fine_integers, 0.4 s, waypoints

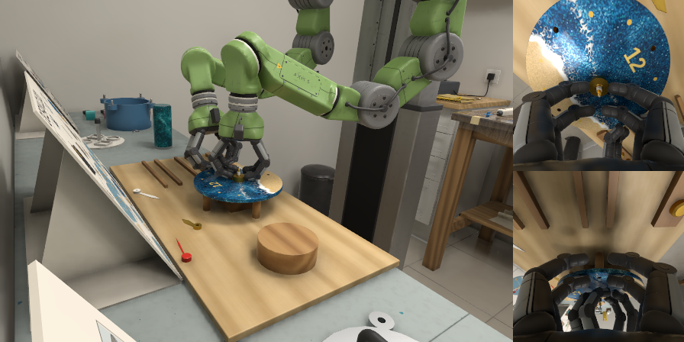R 484 -16 56, 1 43 -90, -100 2 0, 23, tips 18 -20 131, 18 19 130, -18 19 130, -18 -20 130. L 473 66 63, 0 0 -100, 79 -61 1, 22, tips 18 19 131, 18 -18 131, -18 -12 129, -18 12 129. Base. Camera 851 661 340, -54 -76 -35, -83 56 6
48392,-1642,5621,-19571,19947,4370,2303,1842,-1953,13107,1842,1949,13045,-1842,1916,13047,-1842,-1973,13043,47275,6646,6334,28148,13813,28,2156,1792,1908,13064,1842,-1849,13100,-1842,-1162,12853,-1842,1179,12862,0,0,0

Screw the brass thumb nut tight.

48380,-1674,5343,-19669,19970,4270,2310,1842,-1959,13107,1842,1989,13057,-1842,2125,13165,-1842,-2073,13143,46732,7410,6279,30847,6041,-6,623,1796,1614,12972,1942,-1213,12878,-1842,-1225,12869,-1842,1242,12887,-64,-1,0
